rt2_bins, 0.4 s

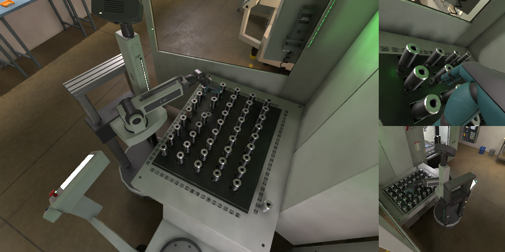R 223 586 142, 0 2 -100, 56 83 2, 93, tips 15 -7 122, 24 101 120, 6 102 123, -8 32 78, -18 32 70. Base. Camera 831 -275 1216, -40 40 -83, 71 70 0

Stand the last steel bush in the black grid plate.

0 200 94 128 129 127 115 0 128 128 128 128 128 128 128 128 128 128 128 128 128 128 128 128 128 128
